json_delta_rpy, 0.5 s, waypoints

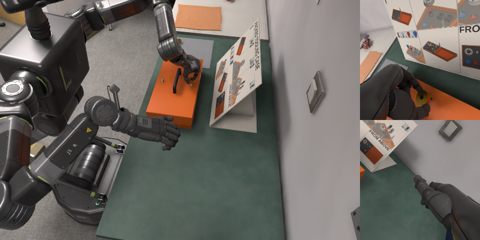R 477 -235 192, 16 5 -99, 95 26 17, 0, tips 64 96 79, 23 77 104, 5 80 110, -13 75 105, -31 66 89. L 520 168 104, 0 0 -100, -57 -82 0, 13, tips 16 -28 124, 16 -66 125, 6 -45 63, -10 -43 56, -22 -42 51. Base. Camera 620 -692 862, -11 63 -77, 99 17 0

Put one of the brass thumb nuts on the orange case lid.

{"right": {"position": {"x": 0.2, "y": 0.2, "z": -0.1}, "rotation": {"roll": -0.1, "pitch": 0.0, "yaw": 0.0}, "thumb": {"thumb_x": -0.6, "thumb_y": 0.0, "thumb_z": 0.3}, "index": {"index_x": 0.0, "index_y": 0.1, "index_z": 0.0}, "middle": {"middle_x": -0.4, "middle_y": -0.1, "middle_z": -0.4}, "ring": {"ring_x": 0.1, "ring_y": -0.2, "ring_z": -0.3}, "little": {"little_x": 0.0, "little_y": 0.1, "little_z": 0.0}}, "left": {"position": {"x": 1.4, "y": -1.6, "z": -3.4}, "rotation": {"roll": 0.0, "pitch": 0.0, "yaw": 0.1}, "grip": 0.00, "thumb": {"thumb_x": 0.3, "thumb_y": -13.1, "thumb_z": -3.7}, "index": {"index_x": 1.7, "index_y": 13.9, "index_z": -4.1}, "middle": {"middle_x": 0.0, "middle_y": 0.8, "middle_z": 0.5}, "ring": {"ring_x": -0.1, "ring_y": -0.2, "ring_z": -0.1}, "little": {"little_x": 0.7, "little_y": 0.8, "little_z": 0.7}}}
